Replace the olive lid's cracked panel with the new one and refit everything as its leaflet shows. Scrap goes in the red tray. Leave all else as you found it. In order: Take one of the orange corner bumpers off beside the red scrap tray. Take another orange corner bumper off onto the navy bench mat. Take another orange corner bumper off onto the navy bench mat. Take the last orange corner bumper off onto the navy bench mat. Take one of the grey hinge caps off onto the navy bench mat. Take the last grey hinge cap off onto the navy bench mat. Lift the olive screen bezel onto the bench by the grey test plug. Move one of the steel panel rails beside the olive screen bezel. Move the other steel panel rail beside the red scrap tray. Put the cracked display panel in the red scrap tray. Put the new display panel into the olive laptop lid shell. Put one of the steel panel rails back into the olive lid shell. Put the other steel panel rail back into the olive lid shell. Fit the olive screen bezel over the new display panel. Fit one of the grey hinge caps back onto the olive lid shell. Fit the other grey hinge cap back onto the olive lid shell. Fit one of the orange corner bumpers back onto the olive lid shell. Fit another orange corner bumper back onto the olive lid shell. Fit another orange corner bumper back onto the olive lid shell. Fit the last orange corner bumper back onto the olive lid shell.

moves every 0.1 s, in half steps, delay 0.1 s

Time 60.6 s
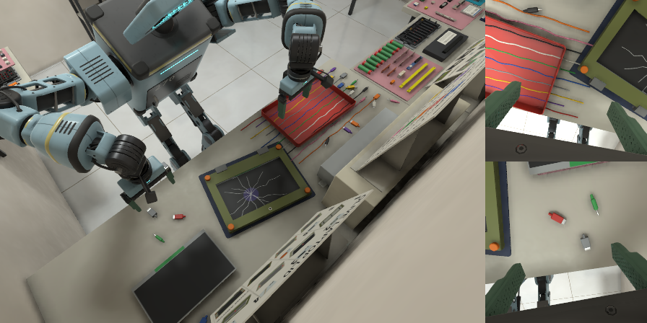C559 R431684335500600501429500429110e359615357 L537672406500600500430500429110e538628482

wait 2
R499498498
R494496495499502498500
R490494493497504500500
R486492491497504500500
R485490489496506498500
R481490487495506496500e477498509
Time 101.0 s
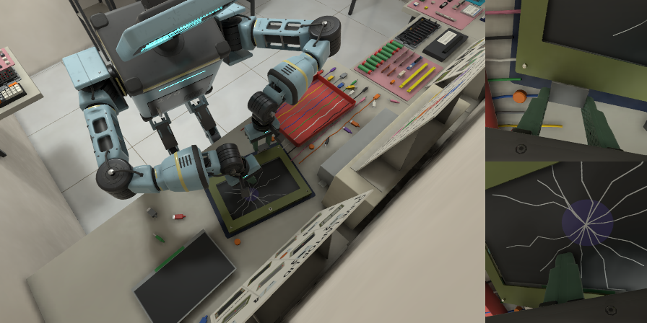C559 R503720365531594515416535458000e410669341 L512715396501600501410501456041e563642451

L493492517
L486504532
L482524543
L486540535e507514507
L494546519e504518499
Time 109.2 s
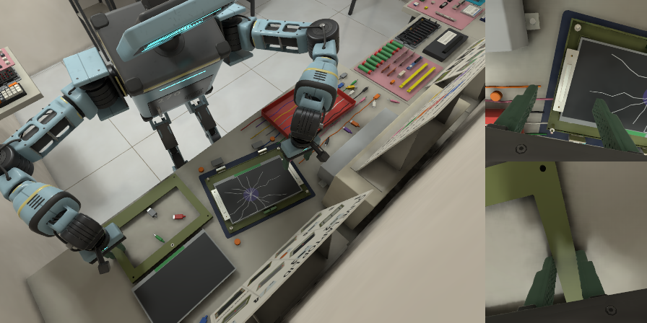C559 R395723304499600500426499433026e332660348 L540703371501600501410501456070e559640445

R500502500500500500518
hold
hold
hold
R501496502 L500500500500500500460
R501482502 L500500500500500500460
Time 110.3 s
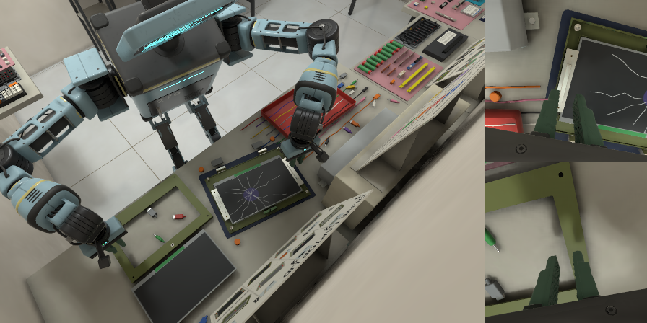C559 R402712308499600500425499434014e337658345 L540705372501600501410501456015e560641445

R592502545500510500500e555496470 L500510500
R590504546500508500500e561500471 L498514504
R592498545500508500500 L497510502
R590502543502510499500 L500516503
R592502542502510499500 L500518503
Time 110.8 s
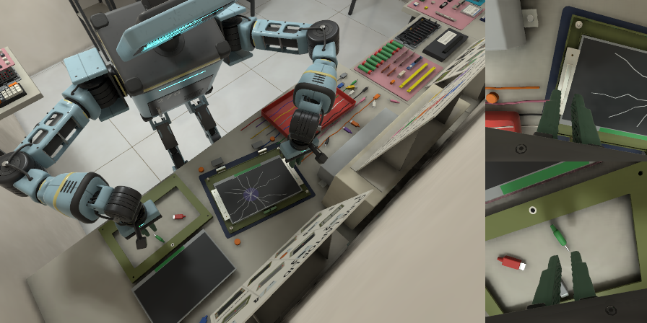C559 R430712321499600500419499442014e355657338 L539708372501600501410501456015e560642445

R593502544500510500500e582494480 L500516503
R592502545500508500500 L498514504
R590500543499508498500 L498512504
R590502543499510498500 L500512503
R590502543502510499500 L500510503
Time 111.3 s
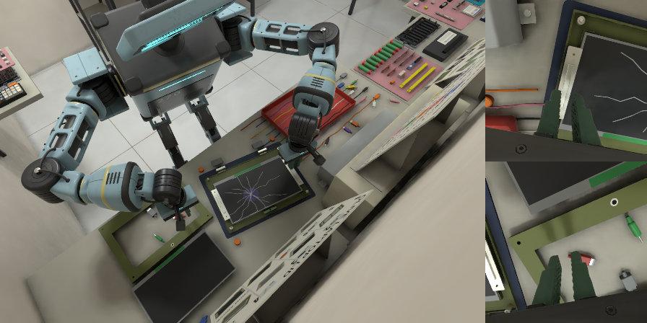C559 R453713333499600500414499449014e378657334 L539712373501600501410501456015e561644445

R588502543502508499500e587498504 L500508503
R584502541500508500500e583494509 L500506500
R561500530499506498500
R538500519499504498500
R519500509
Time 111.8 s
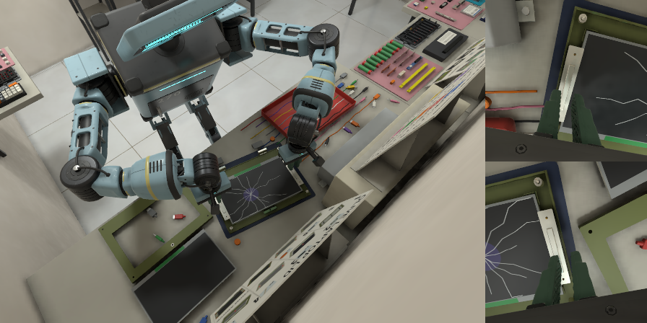C559 R473713343499600500411499455014e397657336 L539713373501600501410501456015e561645445

hold
R500500500 L500500500
hold
R500504500 L500504500
R500520500 L500520500
R499536498 L500536500
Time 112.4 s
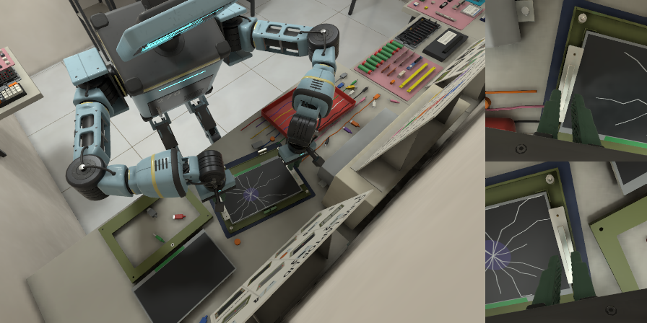C559 R475714344499600500410499456014e398658336 L539714373501600501410501456015e561646445

R499536498 L500536500
R500524500 L502526499
R498512501
hold
L498502501
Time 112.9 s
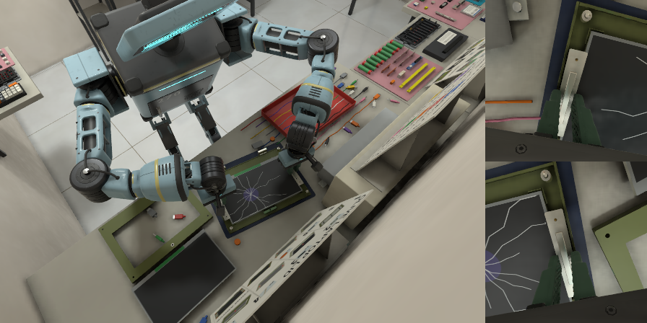C559 R475721344499600500410499456014e398661336 L539721373501600501410501456015e561649445

R500500500500500500486 L498502501500500500485
hold
hold
hold
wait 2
R500486500 L500486500
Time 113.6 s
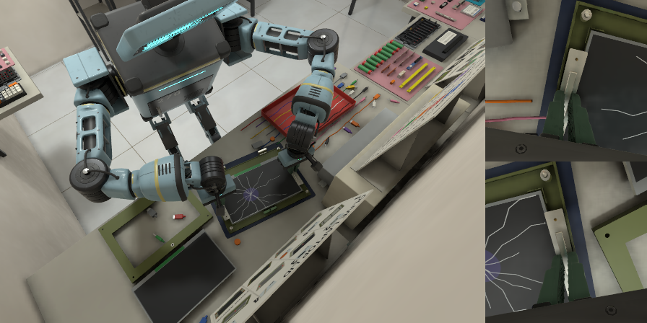C559 R475721344499600500410499456007e398661336 L539721373501600500410501456007e561649445

R496472498e502494499 L501474502e501482504
R475472489e471482494 L506472508
R446480477e446480490 L513480515500494500500
R421488466e416490489 L517488517500484500500
R405498460e404500493 L518496519500476500500
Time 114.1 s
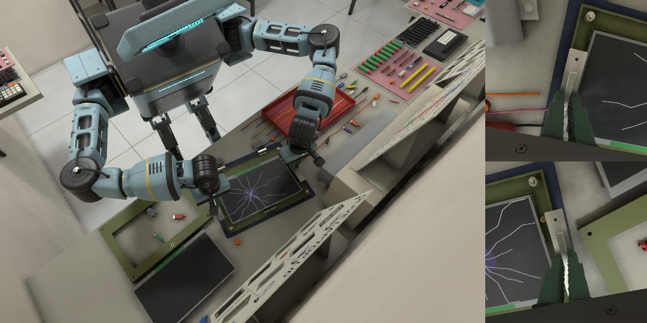C559 R467715340500600500410499455007e387658334 L541715376501600500412501453007e562645448

R401502458e403500498 L521498522500472500500
R401502458e405500504 L524502527500470500500
R401500458e402500511 L525502529500470500500
R402500457e408500517 L524500527500472500500
R400502456e410500523 L523502525500472500500
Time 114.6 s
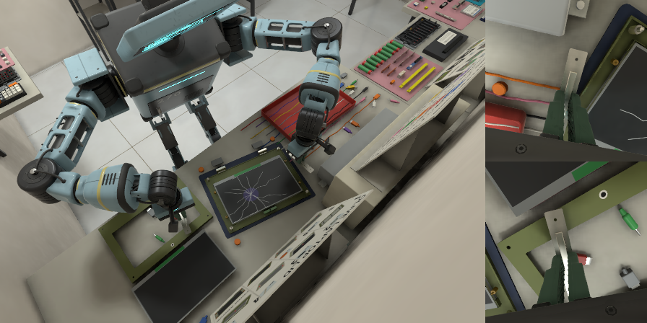C559 R439715328500600500410500455007e360658336 L547715382500600500428500431007e565645456

R401502458e415500526 L522504524500472500500
R402502457e421500530 L520508520500478500500
R406508459 L518516519500484500500
R435526471 L514524512500492500500
R461544484 L510536510
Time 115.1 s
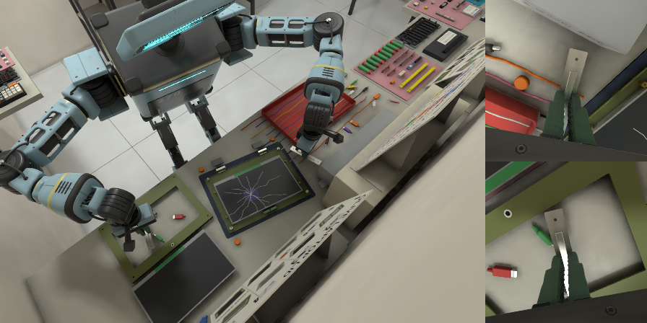C559 R413717316500600500410500456007e340659344 L552718388500600500444500417007e567647462

R483540493 L505534504
R496526498 L501526502
R500512500
L500504500
hold
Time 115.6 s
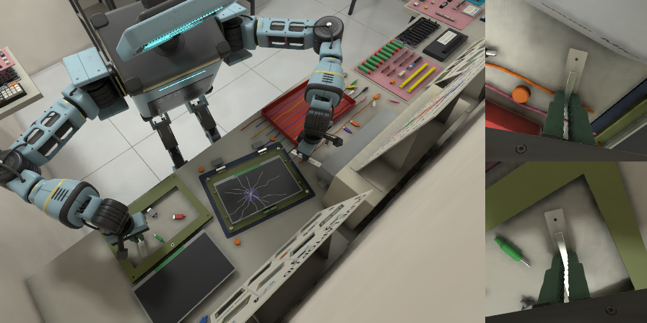C559 R410724315499600500410499456007e339661344 L553724389500600500444500417007e568649462

hold
R502500499500500500510 L500500500500500500510
hold
R500500500
hold
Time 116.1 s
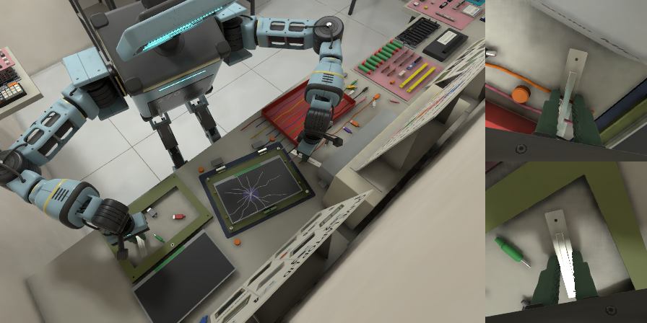C559 R410724315499600500410499456017e339661344 L553724389500600500444500417017e568649462

R500498500 L500498500
R500484500 L500484500
R504464502500500500540 L499466498500500500540
R519444509500500500540 L493454493500500500540
R539438516502500499536e527476486 L486452488500500500539
R566456527502502496500e544480478 L481462484500502500500
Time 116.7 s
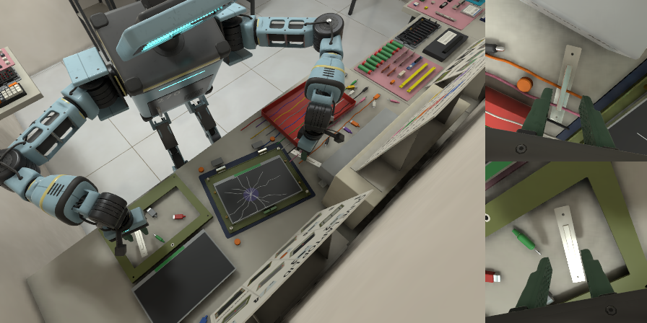C559 R414713317500600500410500455052e341658343 L552715388501600500444500417050e567646462

R586482537504502495500e557492474 L479474481498506501500e493480483
R596496542504500495500e567498474 L478484479498514504500e492488481
R598502543503500493500e571502476 L476492478496520505500
R596504542503500493500e574504479 L474500477495522506500
R596502542503500493500e576504482 L471500474495524506500
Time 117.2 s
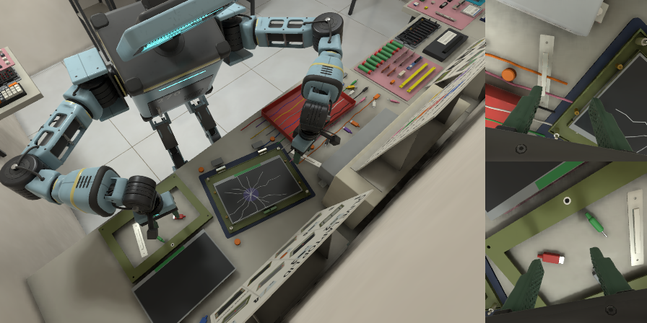C559 R440711328505600503410506456059e360657336 L545711382497600497433496426060e565644457

R596502542504500492500e581504486 L469502473495524506500
R596500542504500492500e582502490 L469502473493524507500
R595502543503500493500e583504495 L470502475495524506500
R595502543503500493500e583506499 L471502474495522506500
R594502541504500492500e584506504 L470502472495522506500
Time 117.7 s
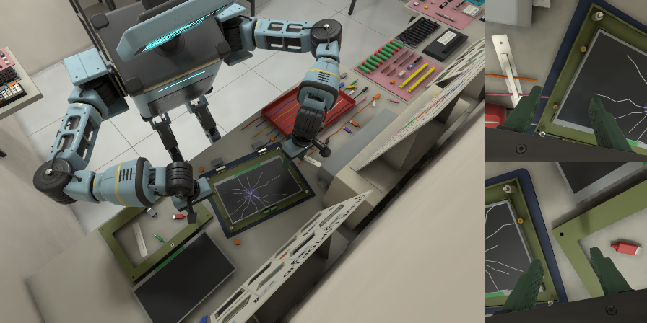C559 R466712340511599506411512457059e383658334 L537712374490599494418488444060e563646451

R588500537503500493500e575506508 L471502477495522506500
R568500530501500494500e560504508 L476500480496518505500
R544500520501500494500e539502506 L482502486498514504500
R519500509
L498498497
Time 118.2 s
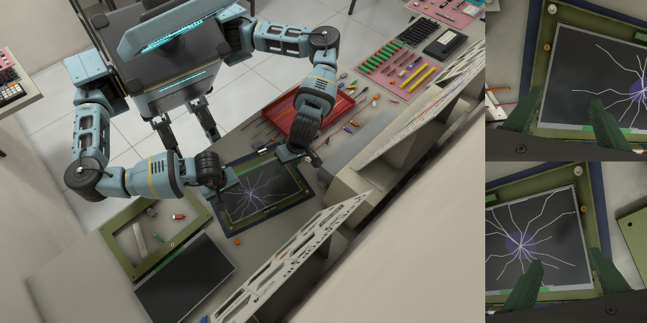C559 R482712347515599508411517457059e397659336 L531712370485599493411483457060e562647447

hold
hold
R500512497 L501512502
R500526497 L501524502
R500534500500498500500 L500532500
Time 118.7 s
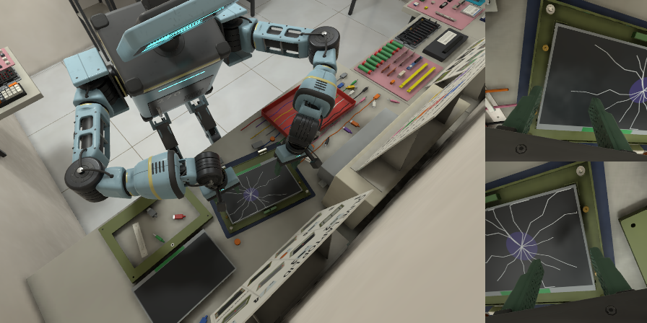C559 R482715347515598508412517457059e396660336 L531715370485599493411483457060e562649446

R500534500 L502534499
R500528500 L502528499
R500520500 L500520500
R500512500 L497510500
R503504500 L496502498
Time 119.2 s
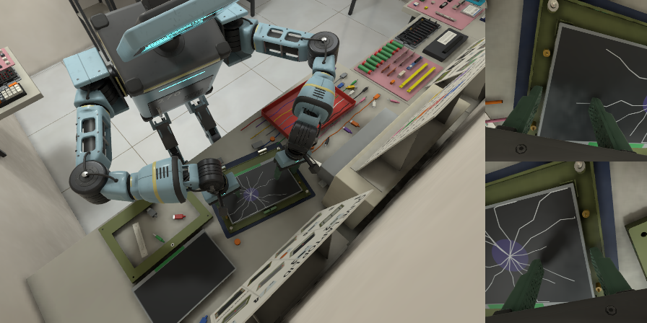C559 R482721347515598508412517456059e396664336 L531721370485599493411483457060e562652446

R507500503 L495498496
R507500503 L493500497
R508500504 L493500497
R508500504 L490500497
R508500504500500500500 L490500497498500501500
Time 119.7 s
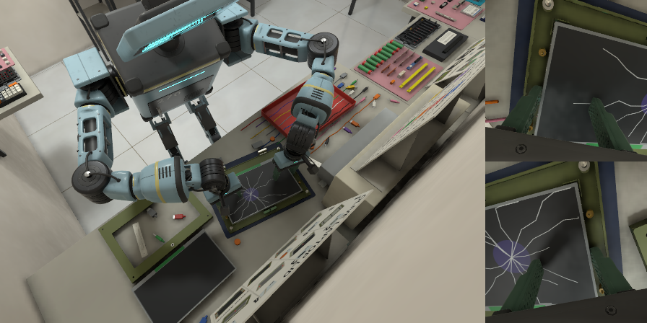C559 R483721347514599508412516456061e398664336 L531721369486599493411484456061e561652445

hold
hold
R508490504 L490492497
R508482504 L490484497
R506474505 L490474497e500484503
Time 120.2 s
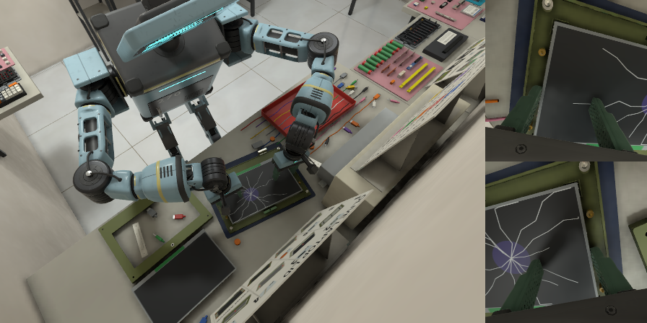C559 R483719347513599507411515456061e399663336 L531719369486599493411485456061e561651445

R507468507 L490470497e498480501
R509458509 L492460499
R513452515 L496452505
R524460544502504496500e521476505 L511460526498506504500
R537476575502508496500e537480510 L527476552498510504500
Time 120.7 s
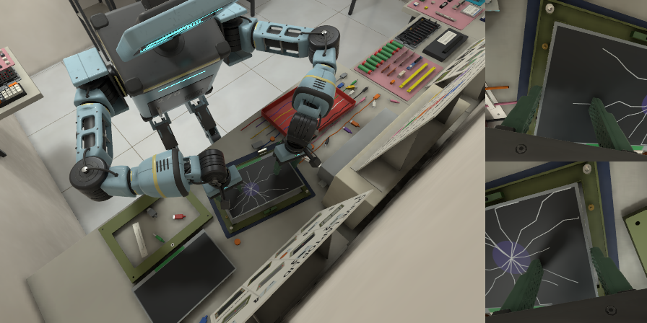C559 R485710351514599507411515458061e401658337 L532710372486599493411485458061e563646449

R546488595500510497500 L536490568498512504500
R549494603500512497500 L541496574500514503500
R549498605502512496500 L542498576500514503500
R549498603502512496500 L541498574498514504500e517504582
R547498597502512496500 L537500569500512503500
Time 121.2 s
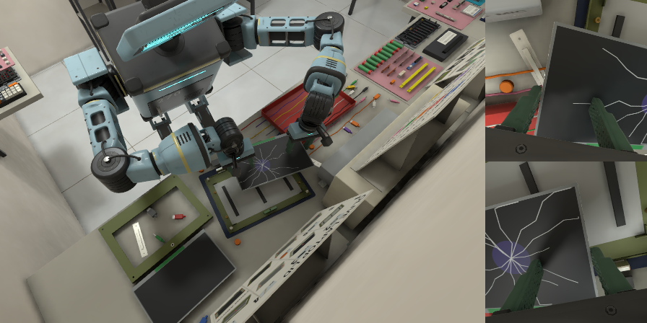C559 R496709376514599505406515468061e417656343 L545709392485599495406484469061e569648470

R542498586502510496500e558496532 L530500562500510503500
R532498561502506496500e540492525 L519500543500508503500
R524496540501504494500 L509498526500506503500
R514496519 L500498510
R509498509502500496500
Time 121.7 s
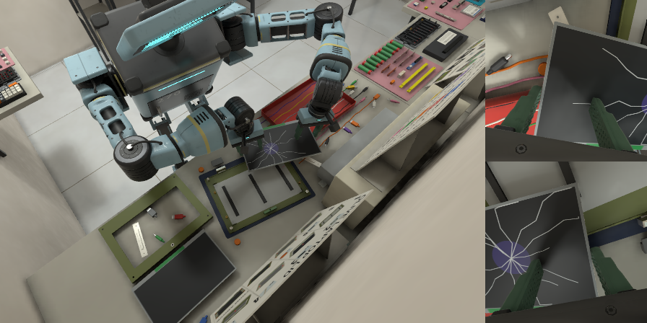C559 R501710390514599504405515474061e426655349 L552709403485599496405485474061e570649481

hold
hold
B500501504
B502503515
B504507531
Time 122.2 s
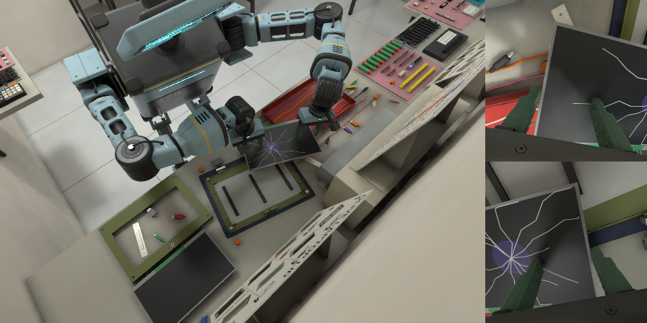C559 R503709392514599504405515472061e429655349 L554709405485599496405485472061e570649484

B506510546
B507513558
B508514565
B509515568
B509515567
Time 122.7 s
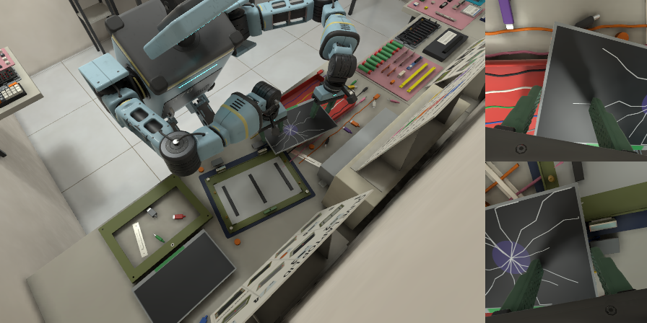C559 R526710412513599507414515452061e463655354 L572709436486599493414485452061e571649517

B508514561
B506511551
B505508539
B503505524
hold
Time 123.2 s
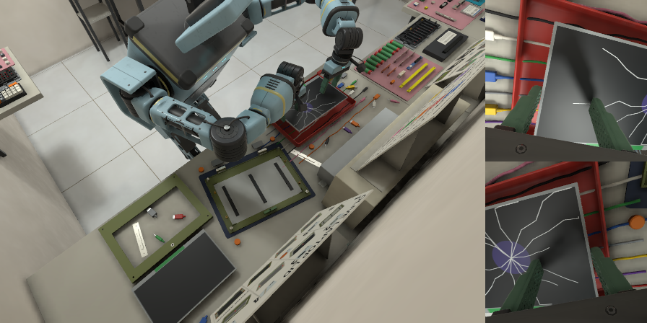C559 R540710431511599509423515437061e489655363 L582709463488599490423484438061e566649542

hold
hold
hold
hold
hold
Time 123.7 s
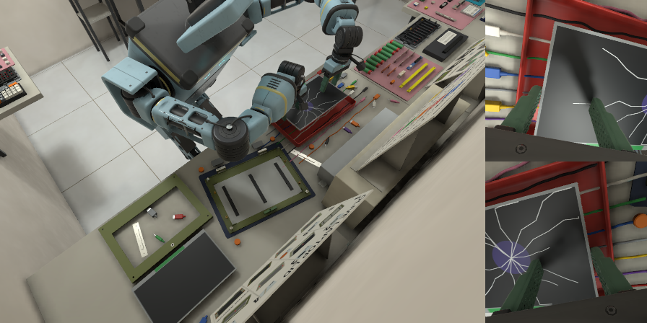C559 R540710431511599510423515437061e488655363 L581709463488599491423485438061e566649542

hold
hold
R506504505 L494506492
R508514504502502496500 L497514490
R510526503 L497528490497502502500
R510536503 L497538490
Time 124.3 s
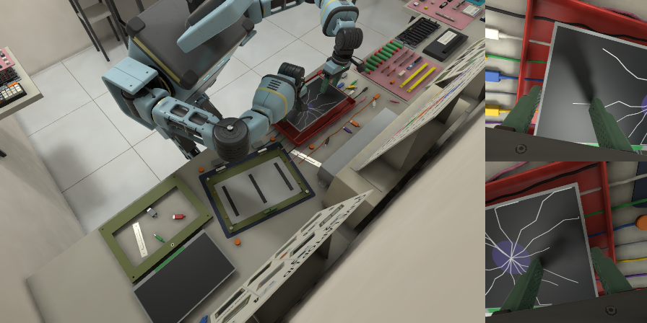C559 R541714431512599509423515438061e489657363 L582714462488599490423485438061e567650541

R508538504 L496540491498502504500
R506536505 L493538493
R505530506 L492532496
R506522508 L492524496
L494512495
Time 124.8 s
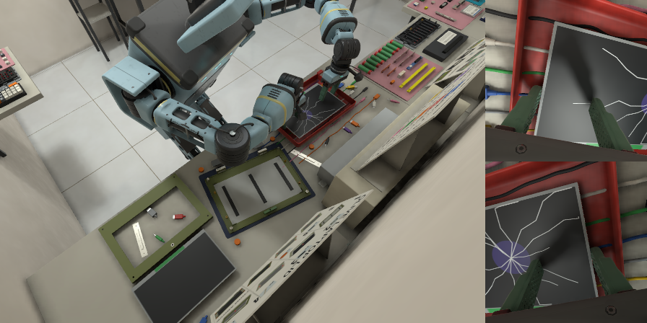C559 R541722431512599509423515438061e489662363 L583722462488599491423484438061e568654540

R506504505
R502504503 L495502496
R498502501 L499500498
R496500498 L501500502
R495498496 L504496502
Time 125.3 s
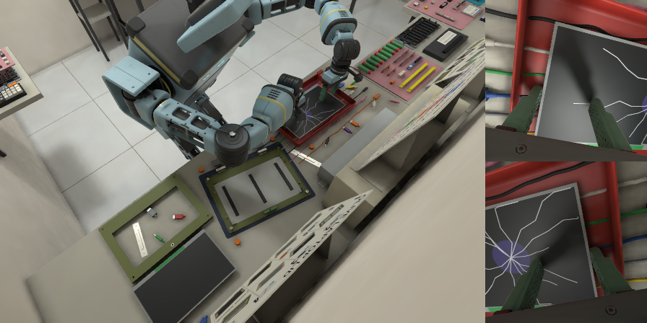C559 R541722430513599510423516438059e488663362 L583722462487599490423484439060e567654540

R496486498 L504486502
R499472498e499480496 L501472502
R500456500e499470498 L501456502e497480507
R500446500e499470498 L500446500e498474504
R500452500e500474500 L500452500e498480504
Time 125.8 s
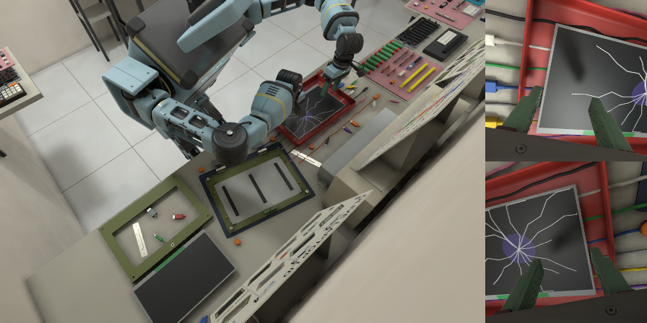C559 R540713430513599510423517438059e488657361 L584713463487599489423483439060e567650541

R498470501e500484500 L498470501
R500482500 L502482499
R500496500 L500496500
hold
hold
B500499499
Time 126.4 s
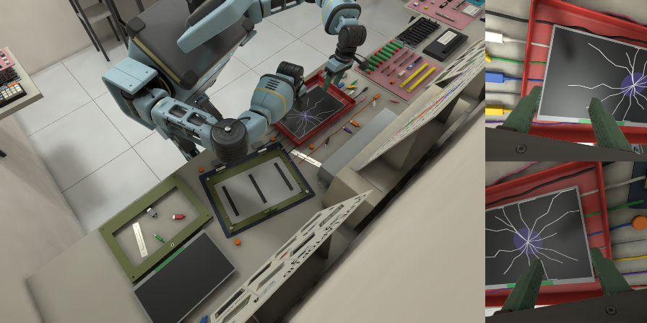C559 R540709430513599510423517438059e487655361 L583709463486599490423483439060e567649541

B500496494
B500491484
B501485472
B501479461
B500474453
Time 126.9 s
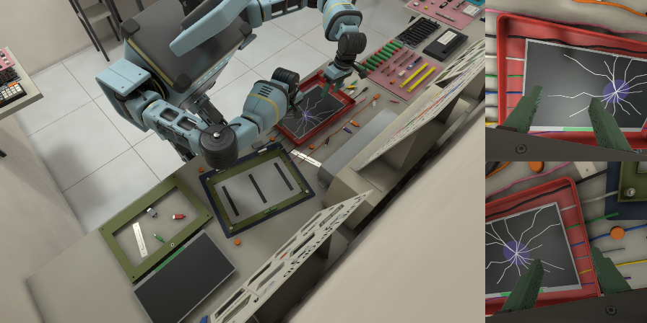C559 R532709414514599509417517446059e475655352 L578709442485598491417483447060e568649526

B500471446
B500468441
B500466438
B501466438
B501467438
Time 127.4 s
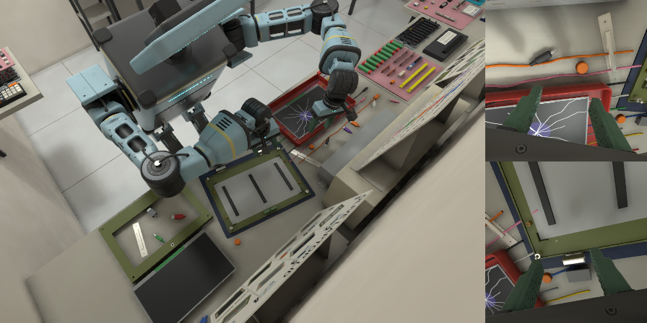C559 R508709383516599506408517464059e437655333 L559709401484599494408483465060e567649481

B500469443
B500472449
B500477457
B500482466
B501488477
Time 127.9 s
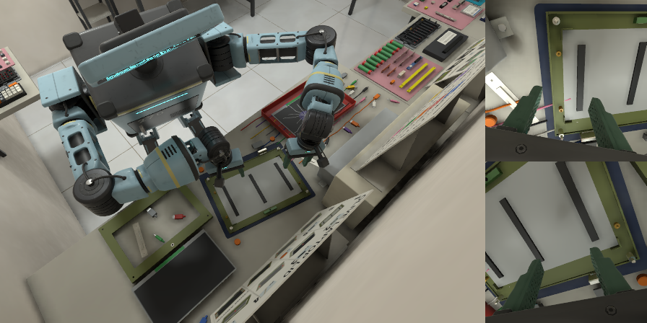C559 R482709360517599503403517482059e403655324 L536709368483599498403483483060e558649445

B501494489
hold
hold
hold
hold
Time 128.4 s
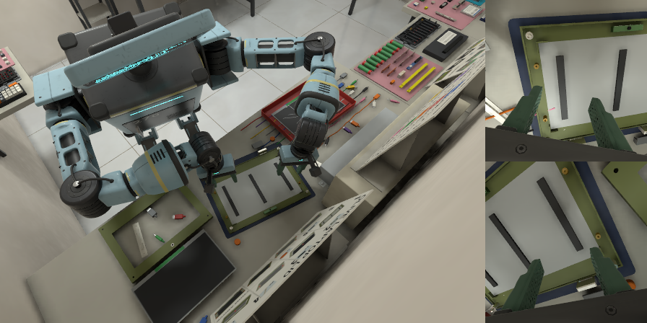C559 R480709358517599503403517484059e400655323 L534709365483599498403483484060e557649442

R498500497 L498500497
R491500484500498500500 L490500490500498500500
R481500467500494500500 L479500478500494500500
R467500440500488500500 L461500459500490500500
R455500417500484500500 L445500444500486500500
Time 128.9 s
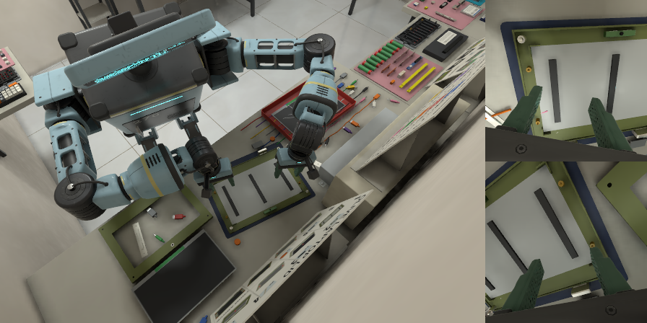C559 R475709350516599503404517479059e394656320 L529709360483598497404483480060e556649436

R449500406500484500500 L436500435500484500500e480488428
R448498404500484500500 L432498433500482500500e474482423
R448498407500482500500 L432498433500482500500
R447500405500482500500 L434498432500482500500
R447502405500484500500e449500490 L434500432500482500500
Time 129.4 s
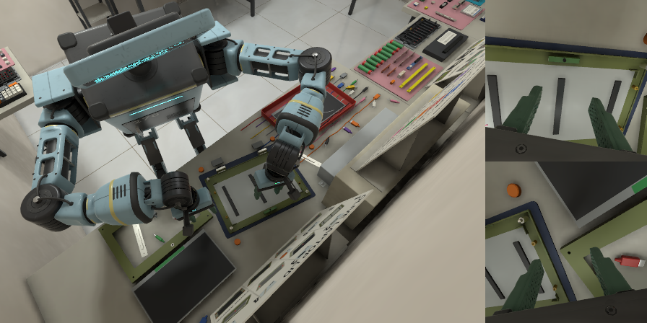C559 R461709324516598507409517463059e375658315 L510708342484599495408483464060e549646415

R447498403500484500500e451496493 L433498430497482500500
R448498404500482500500e458500496 L432498433497482500500
R448500404500482500500 L431498431500482500500
R447500405498484501500 L434502432500484500500e441496432
R447498403498484501500 L434500432498484501500
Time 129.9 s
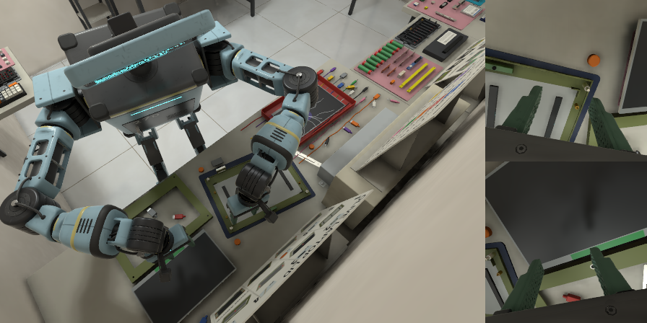C559 R447708297515598509416518449059e364658314 L492708322486599492415483449060e534645395

R448498404500482500500 L434498432498482501500
R448500404500482500500 L432500433500482500500
R449500406498482501500 L435500433499482498500
R453502413498484501500 L441502439497484500500e426500452
R464506437497488500500e522496499 L460506458497490500500e447504467
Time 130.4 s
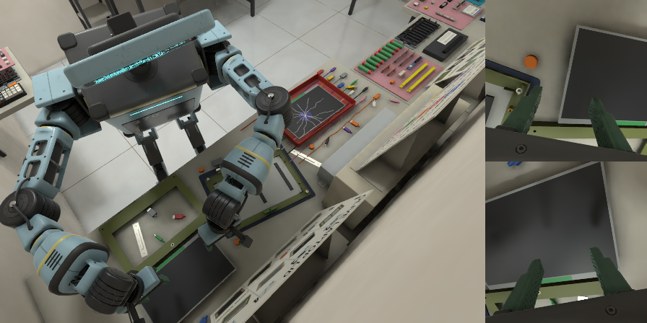C559 R432709269513598513426518435059e366659314 L473709303487599489426483435060e514646379

R479510461e517496500 L478512476500494500500e470510482
R494508482498498501500 L491510491
hold
R500500500
L500498500
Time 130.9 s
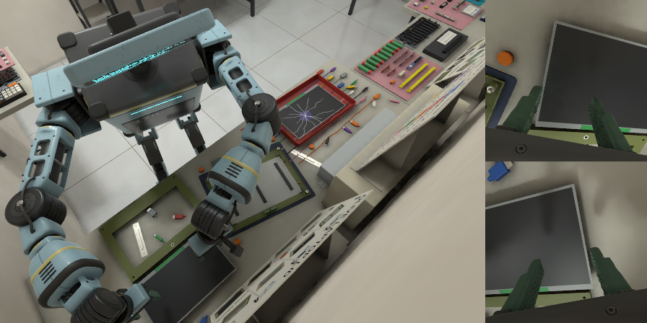C559 R430710266513598512427518434059e369658314 L471710301487599489427483434060e510648377

hold
hold
L502500499
R502498499
hold
hold
